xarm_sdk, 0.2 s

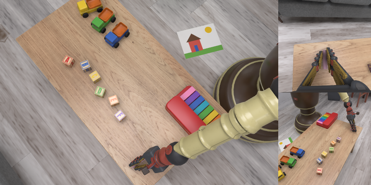R 217 836 31, 21 51 -83, 98 -12 18, 15. Camera 246 801 1129, 19 -17 -97, -66 -75 1
arm.set_servo_cartesian([216.8, 835.6, 31.2, 168.1, -31.6, 89.2])
arm.set_gripper_position(95)

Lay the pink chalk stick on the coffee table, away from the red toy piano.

arm.set_servo_cartesian([216.6, 835.1, 28.7, 168.5, -31.7, 89.0])
arm.set_gripper_position(257)
